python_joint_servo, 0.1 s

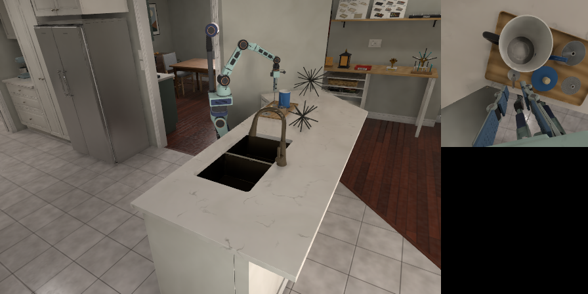R joints -10 28 -14 94 8 59 -1, 541 3 1092, 0 1 -100, -9 -100 -1, 32. Torso joints 445. Base. Camera -213 -2646 1852, 6 89 -45, 99 -9 -5
arm.servo_j([-0.182, 0.483, -0.237, 1.644, 0.134, 1.031, -0.009])
arm.gripper.move(0.032)
torso.move(0.445)
base.move(0.000, 0.000, 0.000)

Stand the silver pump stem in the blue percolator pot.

arm.servo_j([-0.177, 0.510, -0.231, 1.668, 0.141, 0.981, -0.015])
